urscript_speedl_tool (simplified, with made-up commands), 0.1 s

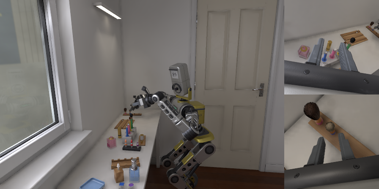R -132 610 2039, -49 74 46, 68 0 73, 29. L -50 343 1290, -68 36 64, 69 0 73, 32. Base. Camera 678, -1 21 98, 100 3 0

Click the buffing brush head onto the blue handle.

right: speedl(in_tool([-0.001, 0.002, 0.126, 0.00, 0.00, 0.00]), a=5)
right: rq_move(188)
left: speedl(in_tool([0.000, 0.000, 0.000, 0.00, 0.00, 0.00]), a=5)
left: rq_move(180)
set_base([0.000, 0.000, 0.00])
